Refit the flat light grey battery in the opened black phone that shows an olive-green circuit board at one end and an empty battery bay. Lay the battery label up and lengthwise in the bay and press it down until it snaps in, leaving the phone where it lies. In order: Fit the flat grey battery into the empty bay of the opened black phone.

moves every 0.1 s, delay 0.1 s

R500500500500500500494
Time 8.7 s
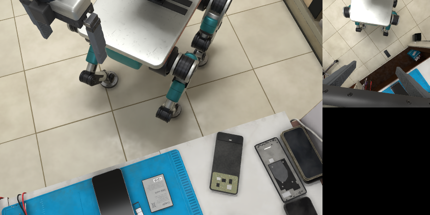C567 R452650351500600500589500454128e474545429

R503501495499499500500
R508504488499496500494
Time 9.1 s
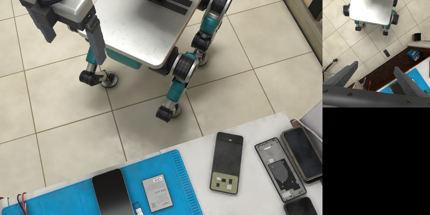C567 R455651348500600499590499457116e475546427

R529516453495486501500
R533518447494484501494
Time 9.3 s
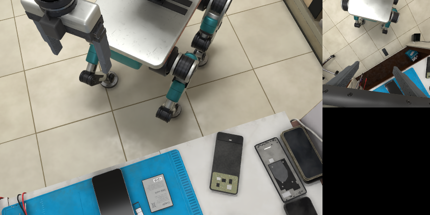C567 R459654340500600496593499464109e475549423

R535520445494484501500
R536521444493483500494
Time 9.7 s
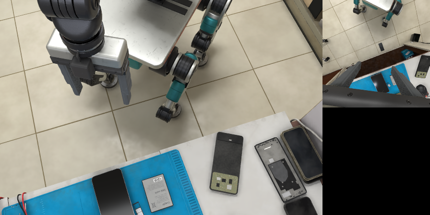C567 R471661322501599490599498484097e476558411

R535524445493483500500
R535526446493483500494
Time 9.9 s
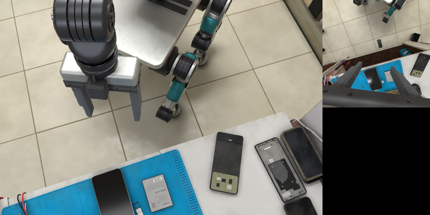C567 R477664312502599486600497494091e477564405

R534528446493483500500
R534530447493484501493
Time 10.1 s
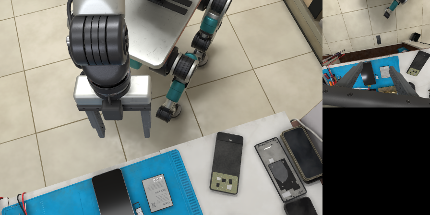C567 R482669303503599483600497504085e479571399

R533533448492484501500
R533536450492483500494
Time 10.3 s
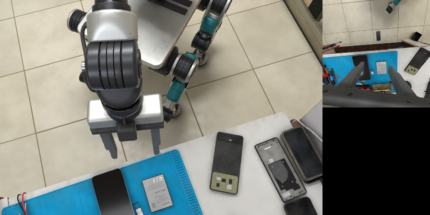C567 R488674294504598480599498513078e481580393

R529536455493485500500
R524535462494487500494
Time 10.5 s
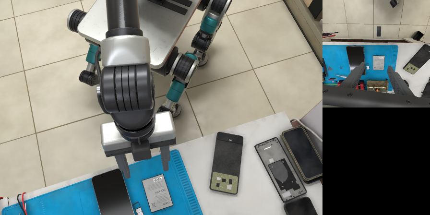C567 R493681286507597477597499523072e483590388

R518530471
R512523480497495500500
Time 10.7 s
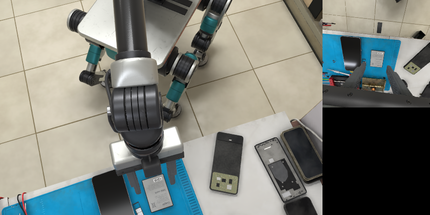C567 R497686281508596475596500529066e485599385

R506515488
R503507494
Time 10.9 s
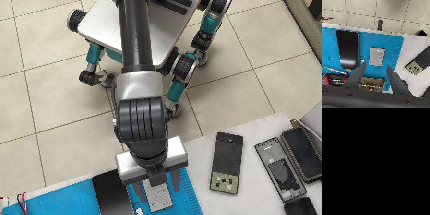C567 R498689279508596474595500530066e486605383

hold
hold
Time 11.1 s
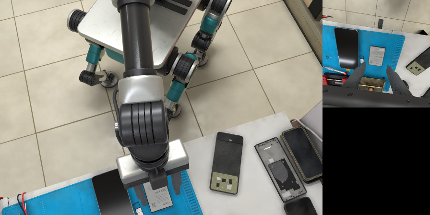C567 R499690278509596474595500531066e486606383

hold
R499506502
R497512503
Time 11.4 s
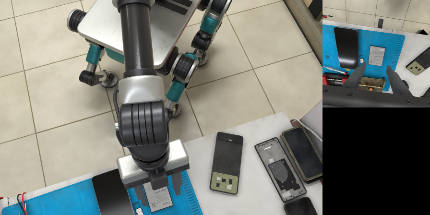C567 R498690278509596474595500531066e486605383

R496519504
R496521504
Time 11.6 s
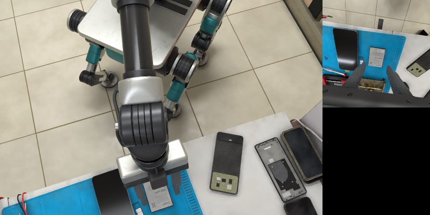C567 R498693279509596474595500531066e485605383

R497520503
R498517502
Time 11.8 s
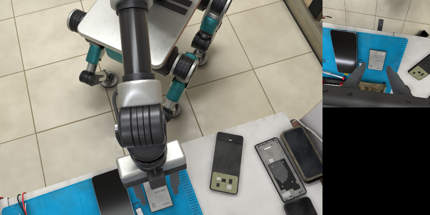C567 R497697279509596474595500531066e485606383

R499513501
R500509500
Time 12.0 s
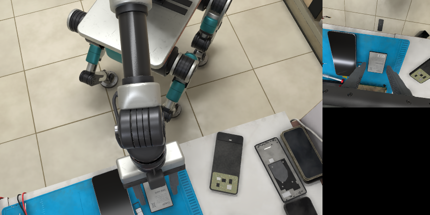C567 R497699280509596474595500531066e485607383

R500505500
hold
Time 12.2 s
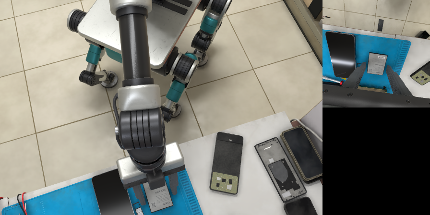C567 R497700279509596474595500531066e485608383

R500501500
hold
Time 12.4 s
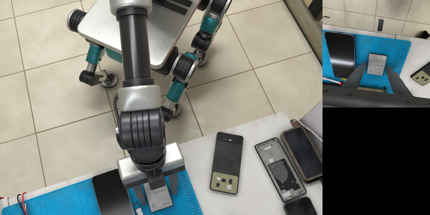C567 R497700280509596474595500531066e485607383

R500500500500500500480
R500500500
hold
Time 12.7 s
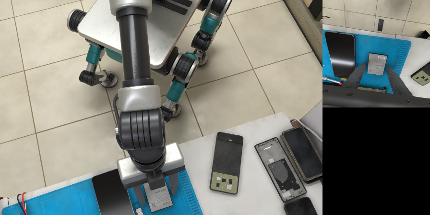C567 R497701280509596474595500531056e485608383

hold
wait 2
R500496500
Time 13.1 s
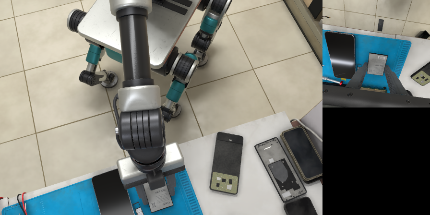C567 R497701279509596474595500531055e485608383

R500491500500501500500
R501485501500506500500
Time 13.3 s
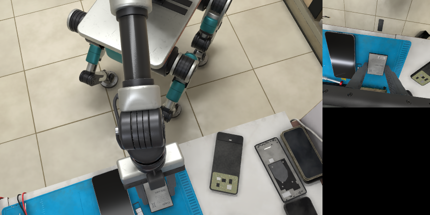C567 R497700280509596474595500530055e485607383

R502482501500511500500
R504482502500516500500
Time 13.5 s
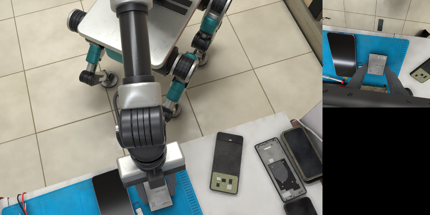C567 R497697280507596473597500525055e486604383

R506485503500518500500
R504489503500514500500
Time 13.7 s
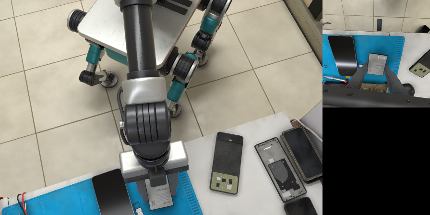C567 R498694280504596472599500515055e488601384

hold
hold
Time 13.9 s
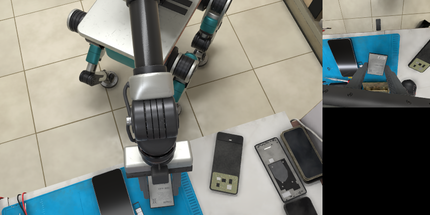C567 R499692280503596472600500509055e489600384

hold
hold
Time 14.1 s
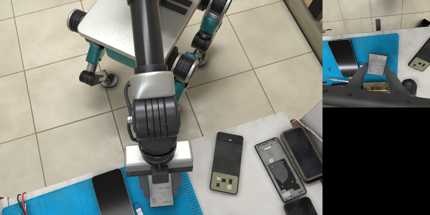C567 R499692281503596472600500508055e489599384

R509498504500502500500
R520496509500504500500
R534493516500506500500
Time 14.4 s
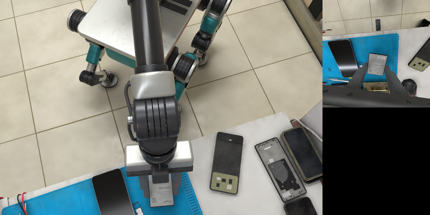C567 R500692281502596472600500507055e490598385

R544493521500508501500
R550495525501509501500
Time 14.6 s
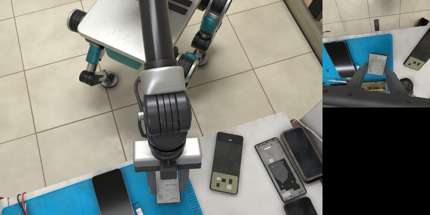C567 R506691284501596472600500503055e495593387

R553497527501510500500
R553500527501510500500
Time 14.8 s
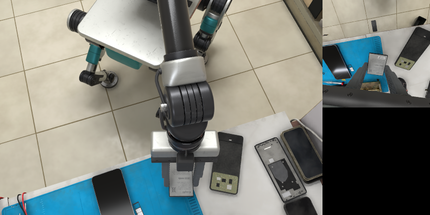C567 R515690288499596472600500498055e501590389

R553502527500510500500
R551507525500510500500
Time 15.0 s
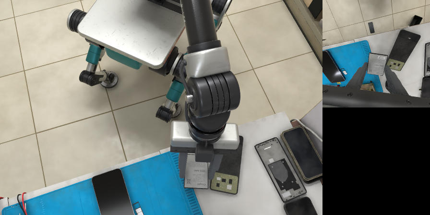C567 R524690292498596473600500492055e507587391

R545510523500509500500
R534512517500507500500
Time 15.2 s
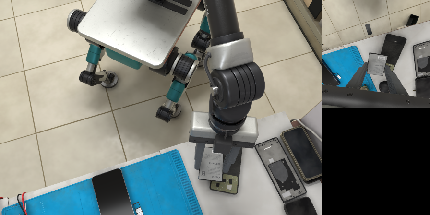C567 R532691297496596473599500486055e513587393

R523511512500505500500
R513508506
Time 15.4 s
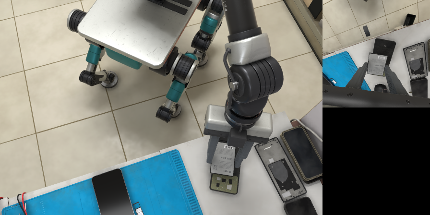C567 R538693299495596473598500482055e517587394

hold
hold
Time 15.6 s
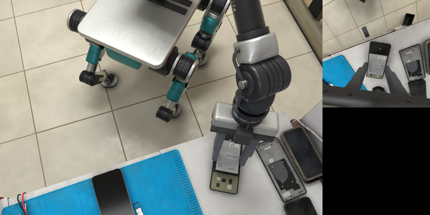C567 R540695300494596473598500480055e518588394

hold
hold
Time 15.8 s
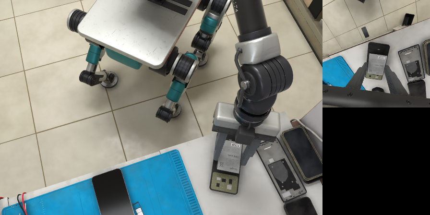C567 R540695301494596473598500480055e518588394

R500504500
R500508500
R500511500
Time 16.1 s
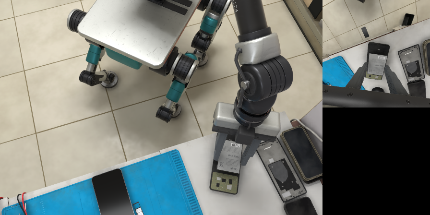C567 R540696301494596473598500480055e518589394

R500510500
R500508500
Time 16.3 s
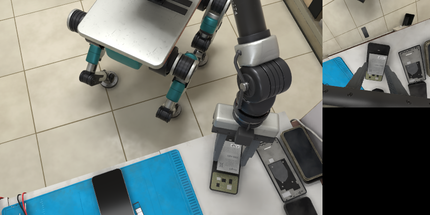C567 R540698301494596473598500480055e518590394

R500507500
R500506500
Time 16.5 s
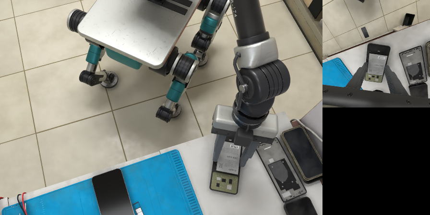C567 R540699301494596473598500480055e518590393

R500506500
hold
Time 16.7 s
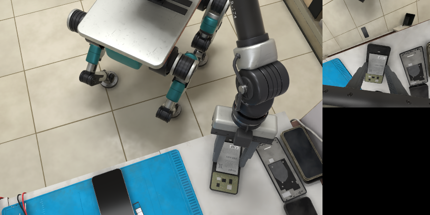C567 R540699300495596473598500480055e518591393

hold
R500503500
R500501500
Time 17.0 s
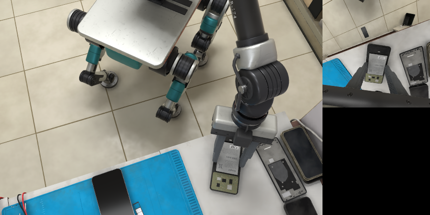C567 R540699300495596473598500480055e518591393

R500500500
R500498500
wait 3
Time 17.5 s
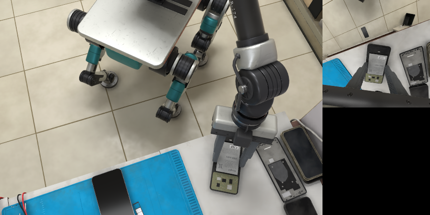C567 R540699301494596473598500480055e518590393

hold
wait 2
R500500500
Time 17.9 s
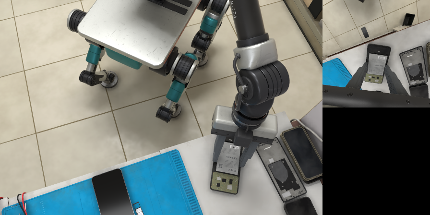C567 R540699300494596473598500480055e518590393

R500501500
R500502500
R500501500500500500514
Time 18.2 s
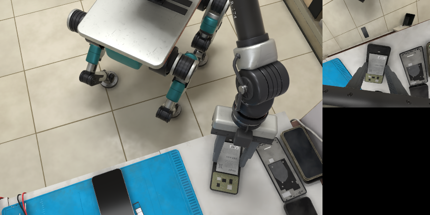C567 R540699300494596473598500480055e518591393

R500501500500500500511
hold
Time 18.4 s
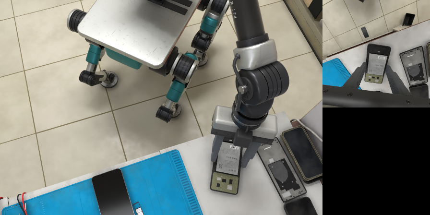C567 R540700300494596473598500480067e518591393

hold
R499498500
R499491501
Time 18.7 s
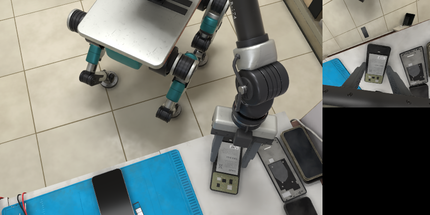C567 R540700300495596473598500480066e518591393

R499480503500500500511
R498467507
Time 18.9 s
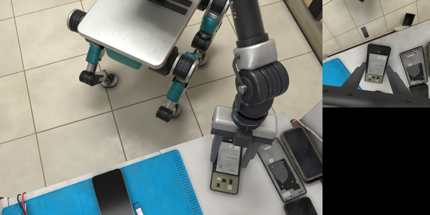C567 R540698300494596473598500480066e518589394

R496458512500500500519
R494455519
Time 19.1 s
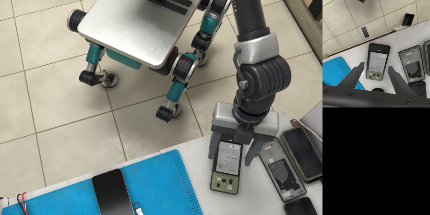C567 R540692302495596473598500480087e517583396

R492459524500500500511
R492468524
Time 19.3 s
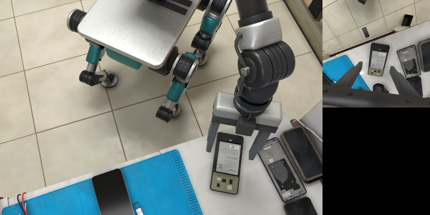C567 R539685305495596472598500480098e516576400

R494478519
R496488512
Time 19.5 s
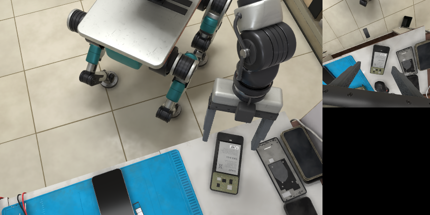C567 R537679309495596472598500481099e515571404

hold
hold
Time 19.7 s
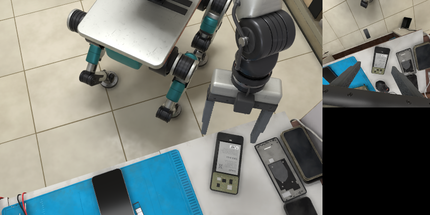C567 R537677311495596472598500480099e515569405

hold
hold
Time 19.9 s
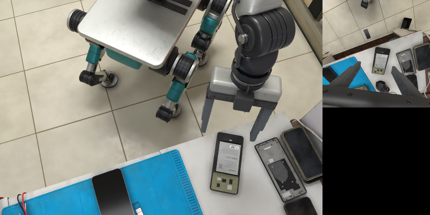C567 R537677311495596472598500480099e515569405

hold
hold
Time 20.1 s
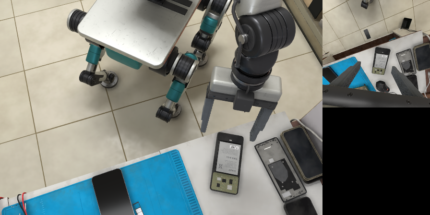C567 R537677311495596472598500480099e515569405

hold
hold
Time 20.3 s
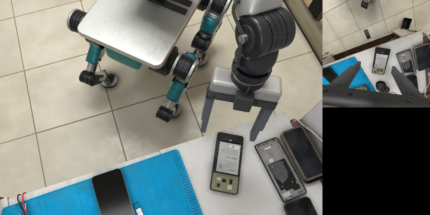C567 R537677311495596472598500480099e515569405

hold
hold
